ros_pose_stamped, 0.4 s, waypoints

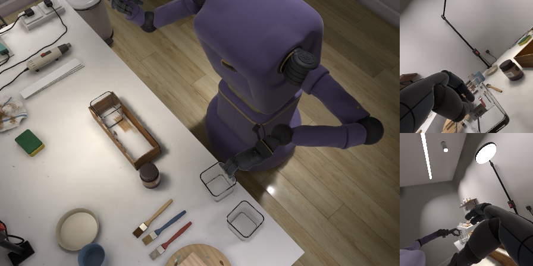R 467 -293 313, -43 87 -25, 76 50 43, 83, tips 17 -11 104, 26 92 107, 7 92 107. L 585 372 153, 53 -5 -85, -84 9 -53, 0, tips 17 -33 105, 26 -47 106, 7 -47 106. Camera 951 667 1249, -30 -38 -87, -77 64 -1
right_pose: {position: {x: 0.4672, y: -0.2926, z: 0.3135}, orientation: {x: -0.253, y: -0.747, z: -0.433, w: 0.435}}
right_gripper: {position: 0.0826}
right_thumb: {thumb_x: 0.0167, thumb_y: -0.0109, thumb_z: 0.1042}
right_index: {index_x: 0.0263, index_y: 0.0918, index_z: 0.1066}
right_middle: {middle_x: 0.0072, middle_y: 0.0918, middle_z: 0.1066}
left_pose: {position: {x: 0.5855, y: 0.3715, z: 0.1530}, orientation: {x: -0.643, y: 0.715, z: -0.204, w: 0.184}}
left_gripper: {position: 0.0000}
left_thumb: {thumb_x: 0.0171, thumb_y: -0.0329, thumb_z: 0.1047}
left_index: {index_x: 0.0263, index_y: -0.0474, index_z: 0.1063}
left_middle: {middle_x: 0.0072, middle_y: -0.0474, middle_z: 0.1063}

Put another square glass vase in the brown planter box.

right_pose: {position: {x: 0.4676, y: -0.2927, z: 0.3131}, orientation: {x: -0.253, y: -0.747, z: -0.434, w: 0.435}}
left_pose: {position: {x: 0.6004, y: 0.3127, z: 0.2061}, orientation: {x: -0.646, y: 0.708, z: -0.211, w: 0.191}}
left_thumb: {thumb_x: 0.0203, thumb_y: -0.0600, thumb_z: 0.0905}
left_index: {index_x: 0.0263, index_y: -0.0273, index_z: 0.0942}
left_middle: {middle_x: 0.0072, middle_y: -0.0363, middle_z: 0.1002}
